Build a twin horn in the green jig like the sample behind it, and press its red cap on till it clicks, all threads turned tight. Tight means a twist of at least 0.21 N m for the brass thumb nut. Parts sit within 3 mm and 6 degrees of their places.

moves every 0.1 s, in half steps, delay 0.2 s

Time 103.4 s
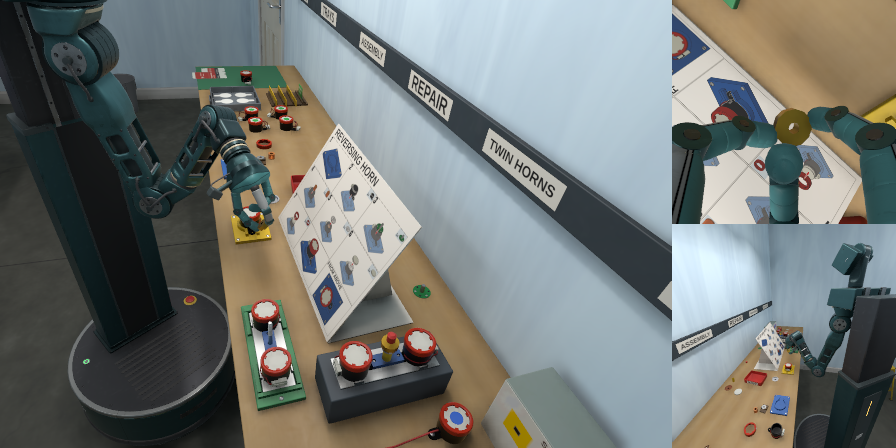C537 R474644443541590483462534586028t500485643i527515655m518489599e402649465

B500500554
B500500545
R499498498 B500500534
B500500524
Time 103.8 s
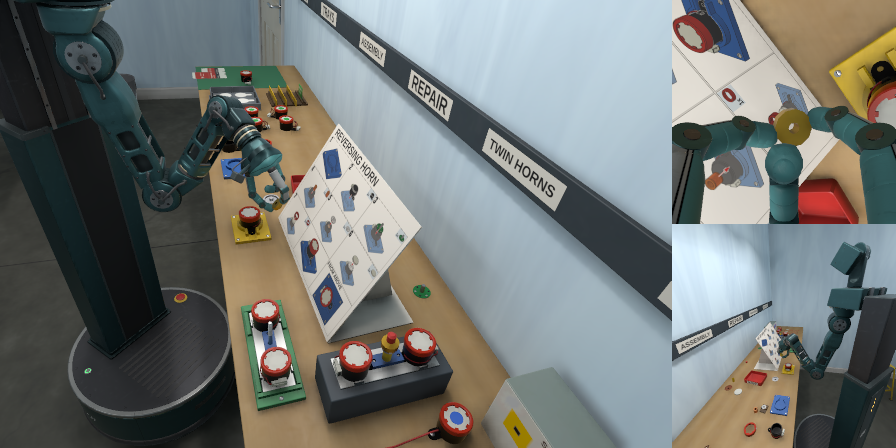C537 R478644463543590490447534578028t500485643i527515655m518489599e403649472

B500500512
R501500498
hold
R499500498
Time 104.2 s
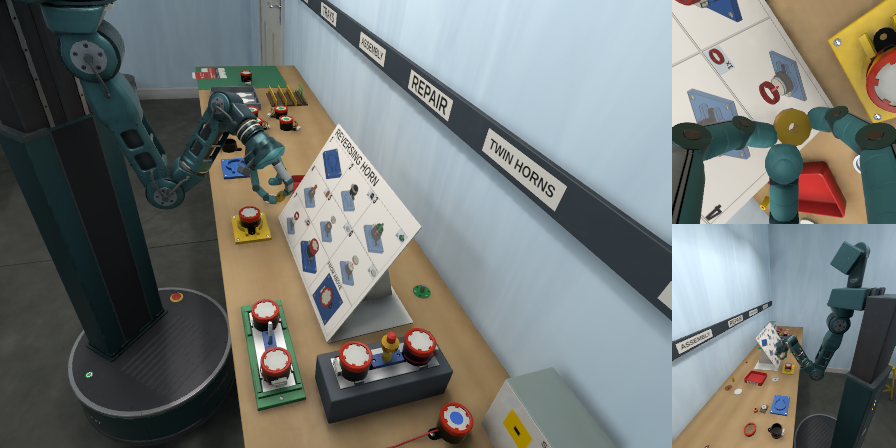C537 R479644470544590493442534574028t500485643i527515655m518489599e404649475

hold
hold
hold
R503498474500502500500
R509496445501504498500
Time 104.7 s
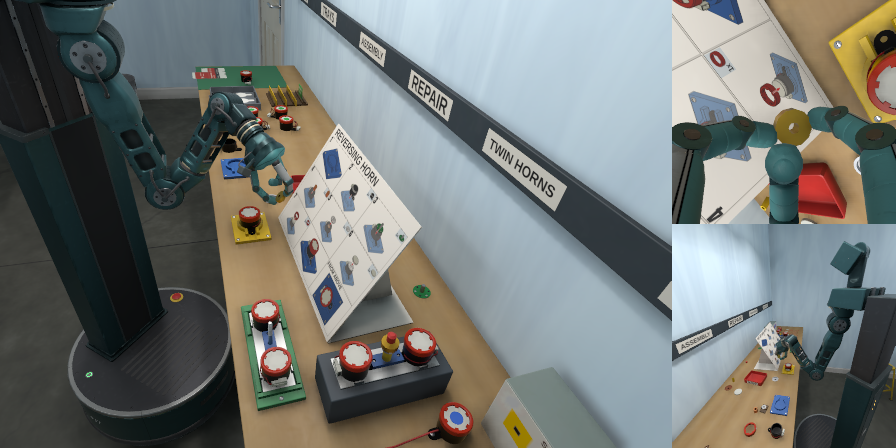C537 R479644469544590493443534575028t500485643i527515655m518489599e404649475

R513494417506514492500
R516494399509526487500
R514496395513536481500
R514496402516542476500
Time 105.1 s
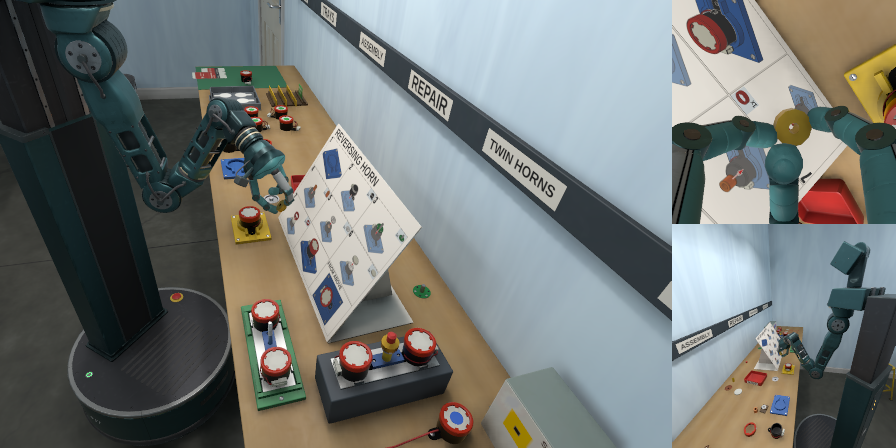C537 R482643452547588492453533582028t500485643i527515655m518489599e404650470

R515498410521550473500
R514498416525554472500
R514498423528554469500
R512500428531554465500
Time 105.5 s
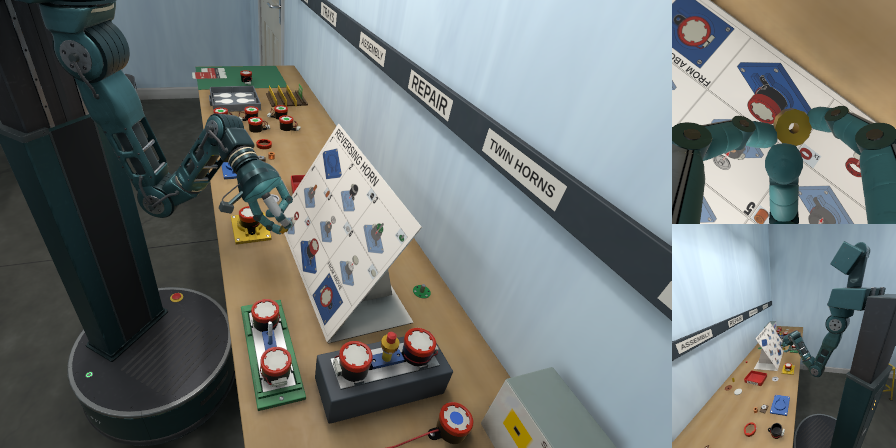C537 R485642432560579486490524597028t500485643i527515655m518489599e405649465

R511500432535556464500
R513500438539554463500
R516500441543554462500
R515500445547552461500
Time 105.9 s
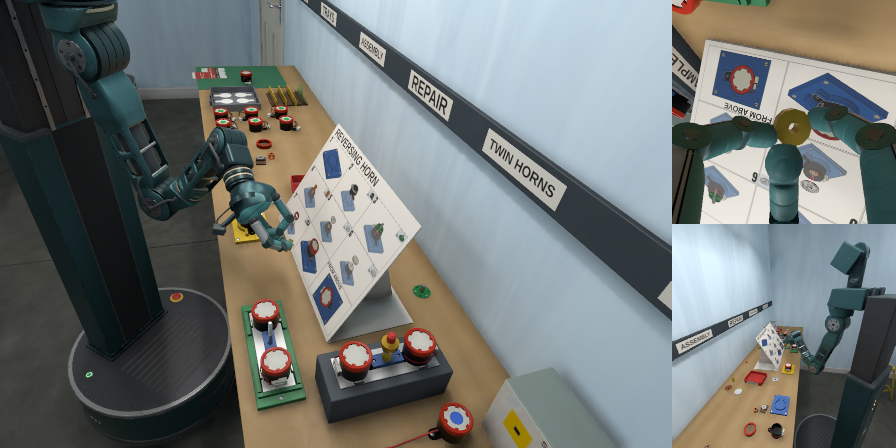C537 R488642417572566479533494594028t500485643i527515655m518489599e407648461

R516498449551550460500
R515498454551548460500
R516498456553546461500
R517498459557546460500
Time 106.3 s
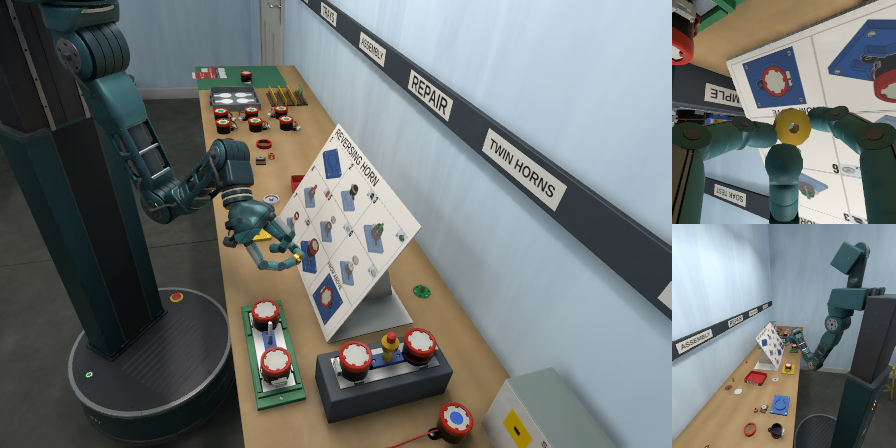C537 R492642405581552471556450566028t500485643i527515655m518489599e411646456

R518498463559544459500
R518498470559544461500
R515496475562542463500
R513496479564542464500
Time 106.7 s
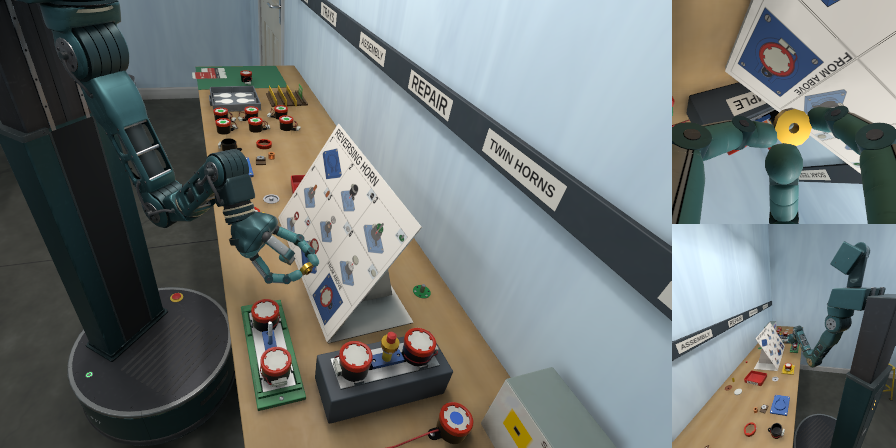C537 R496641397584541464549415517028t500485643i527515655m518489599e414644449

R509498487567542465500
R505498496568542469500
R495500504569544473500
R486502510568544475500
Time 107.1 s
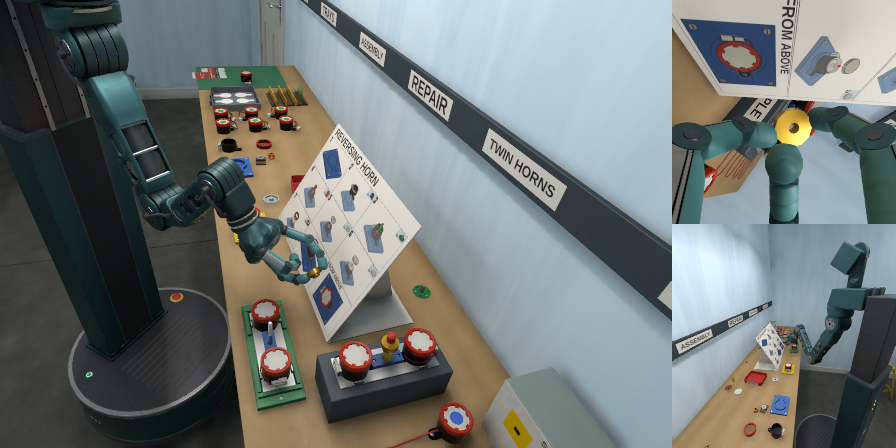C537 R498641394581540457522411460028t500485643i527515655m518489599e415642444

R479506519567544480500
R471506523567546486500
R462508528562548492500
R456512534560548497500
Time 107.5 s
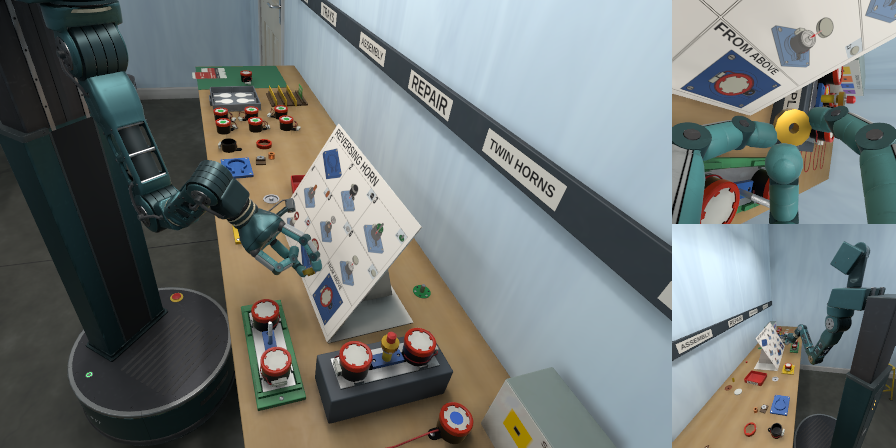C537 R494642397572551453489442420028t500485643i527515655m518489599e412643444

R451514538556548500500
R447516539553550503500
R443520540548552506500
R441524541544552508500
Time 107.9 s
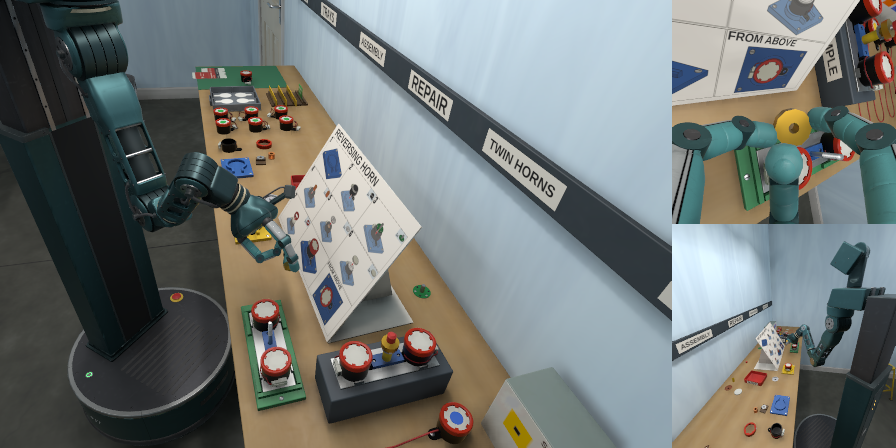C537 R484645404558568455461474412028t500485643i527515655m518489599e409645447

R441530541541552511500
R441536541535550512500
R448544536527542513500
R461550529521532513500
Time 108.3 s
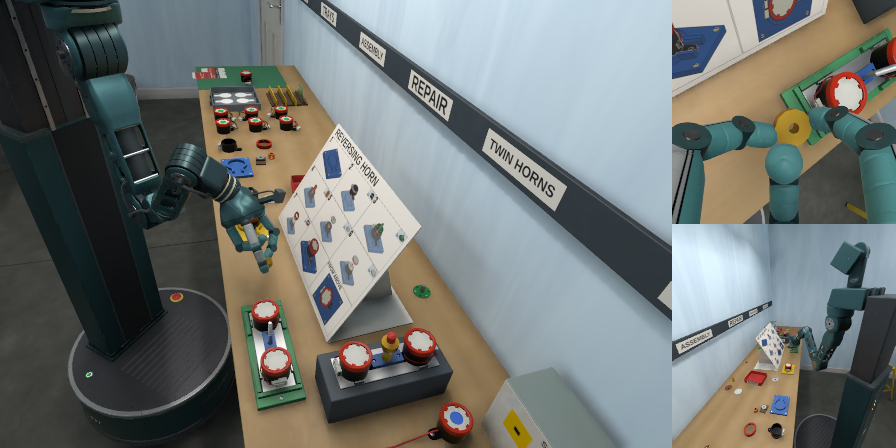C537 R469652415533586462427498432028t500485643i527515655m518489599e402649454

R477548515512520507500
R489542505505508503500
R496524501
hold
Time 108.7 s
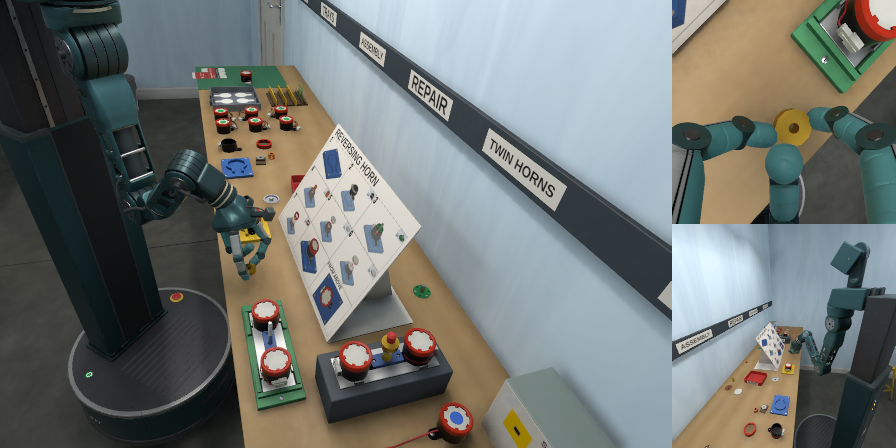C537 R463661419523592467417500444028t500485643i527515655m518489599e397650459

hold
hold
R504504501497500503500
R507506502494500508500
R505508503
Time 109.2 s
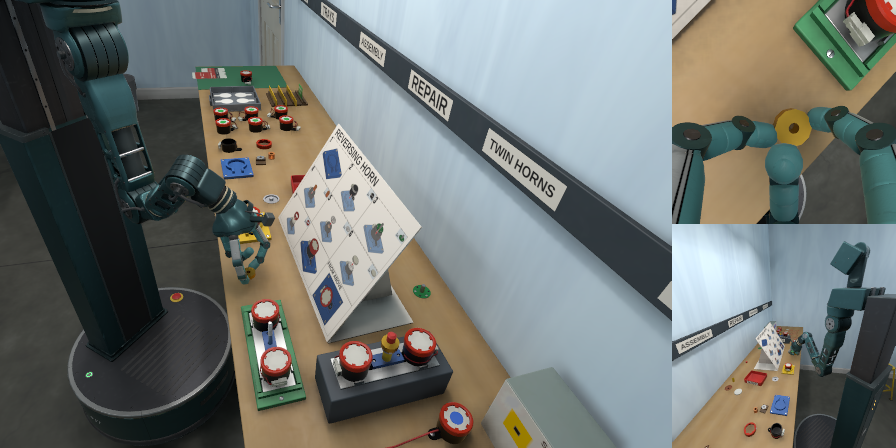C537 R463664419521592466417499444028t500485643i527515655m518489599e395651461

R502510501
R500512500
R498512501
R498512501
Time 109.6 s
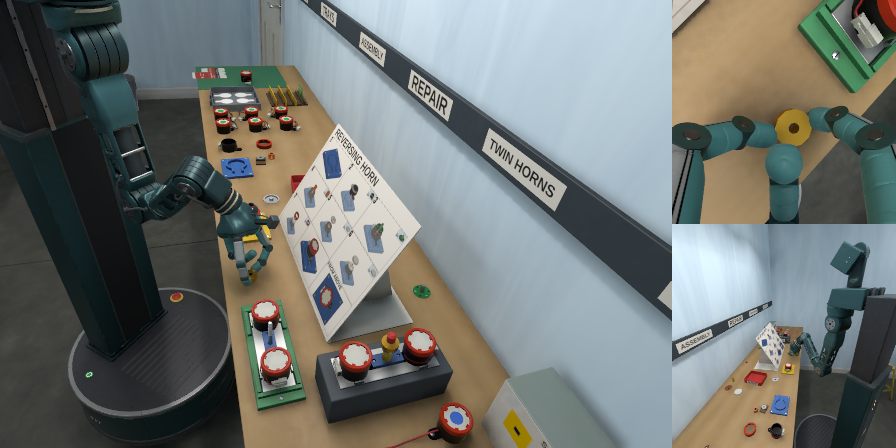C537 R464666419519592464417496444028t500485643i527515655m518489599e395651461

R500510500
R502510499
R500510500
R500510500
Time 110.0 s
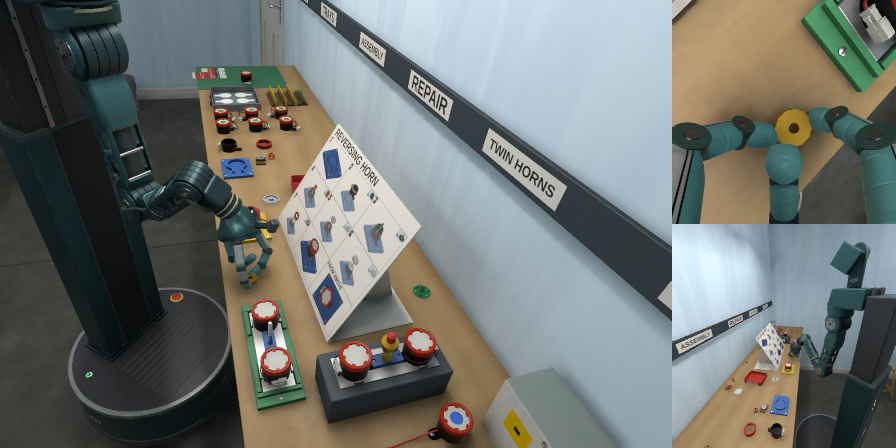C537 R464668419519592464417496444028t500485643i527515655m518489599e394651462

R500508500
hold
hold
Rt500495501i503502500
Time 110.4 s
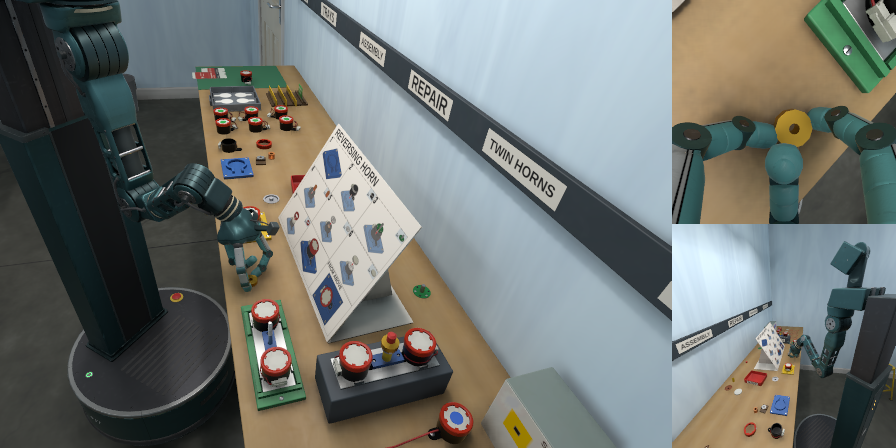C537 R464670419519591464417496444028t500486642i527515655m518489599e393651462

Rt500496500i503502499
Rt500496500
Rt500496500i503502499
Rt500496500i501501499
Rt500495500i500500499
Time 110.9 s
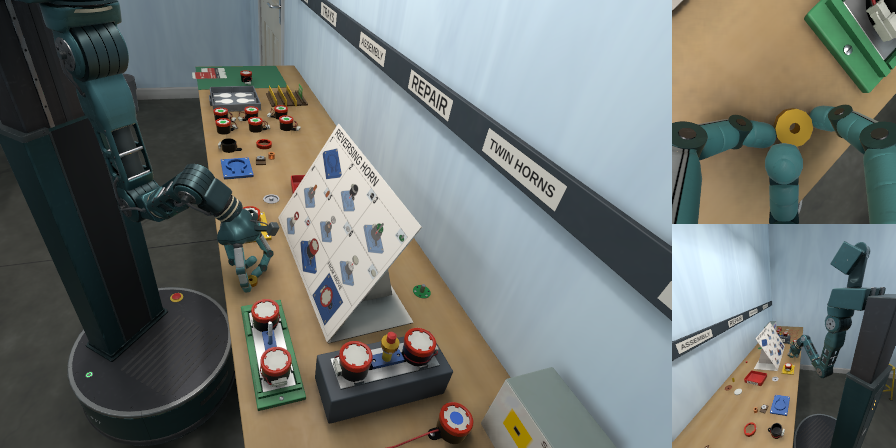C537 R464670419519591464417496444031t500483641i529517654m518489599e393651463

Rt500495500
Rt500494501
Rt500493502
Rt500492503
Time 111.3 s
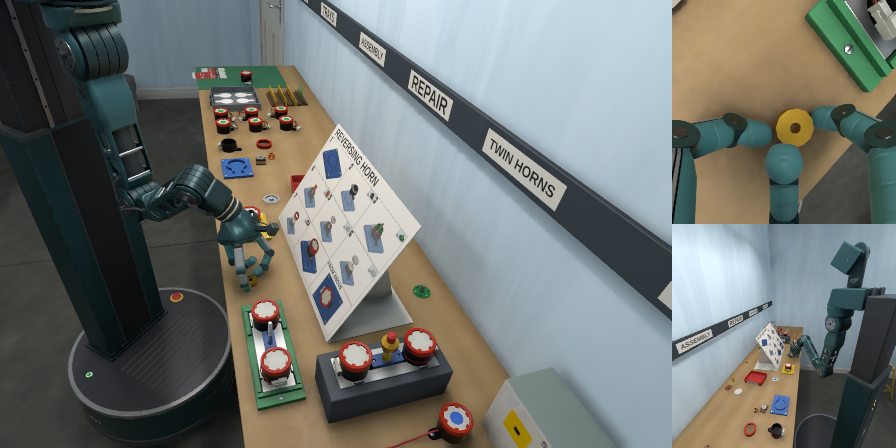C537 R464670419519592465417496444035t500479640i530517653m518489599e393651463

Rt500491504
Rt500490504
R500500500t500489504
R500484500t500489504
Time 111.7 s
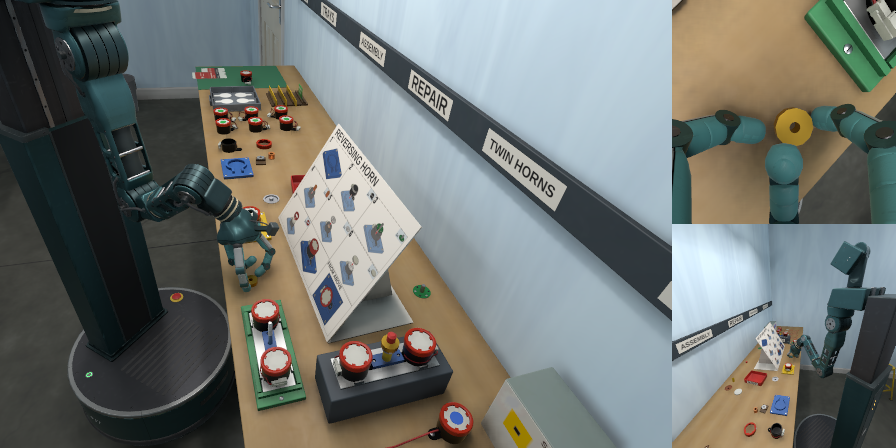C537 R464670419519591464417496444038t500474641i530517653m518489599e393651463

R502468499t500489503
R504462499t500496501
R502466499t500502500
R500480500t500505499
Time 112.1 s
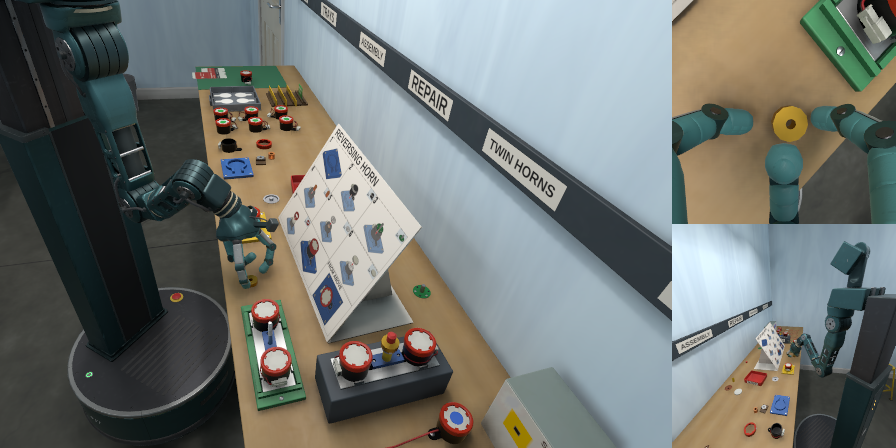C537 R464665419519591464417496444046t500461645i530517653m518489599e396651460

R500492500t500505499i501500499
hold
Rt500502499
R501498502
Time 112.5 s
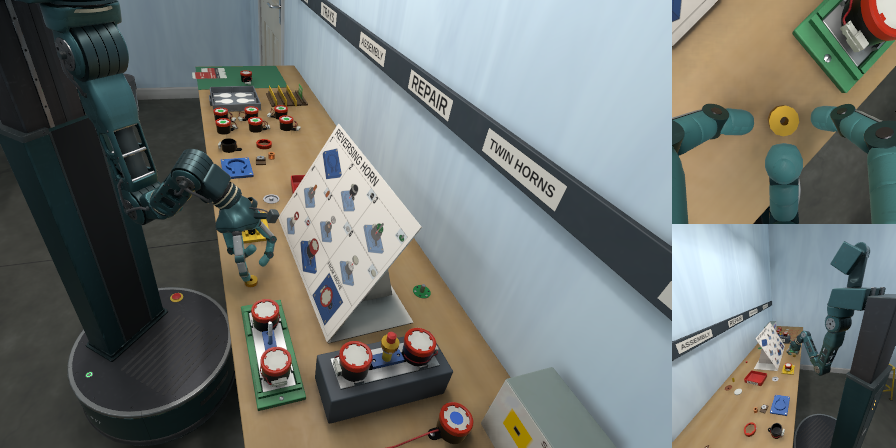C537 R464661419519591464417496444044t500465645i530517653m518489599e397650459

R504482505508498493500
R508460512521494485500
R511436522532490480500
R512420534539486478500
